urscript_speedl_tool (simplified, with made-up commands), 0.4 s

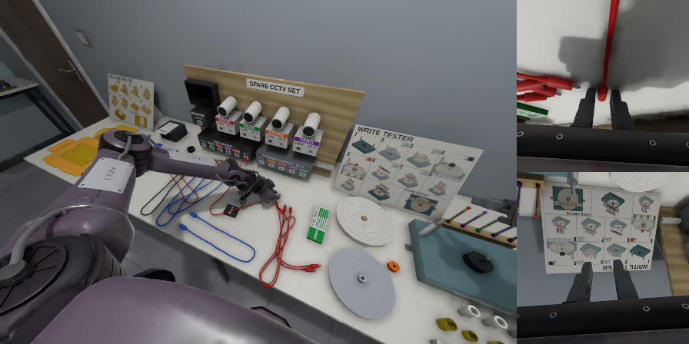R 531 342 229, 12 62 78, -99 0 16, 26. L 78 640 470, 59 76 25, -39 0 92, 18. Base. Head 24 46. Camera 657, 0 72 69, 100 0 0

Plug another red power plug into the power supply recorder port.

right: speedl(in_tool([0.000, 0.000, 0.000, 0.00, 0.00, 0.00]), a=5)
right: rq_move(194)
left: speedl(in_tool([-0.006, 0.002, -0.008, 0.00, 0.00, 0.00]), a=5)
left: rq_move(255)
set_base([0.000, 0.000, 0.000])
set_head([0.00, 0.00])
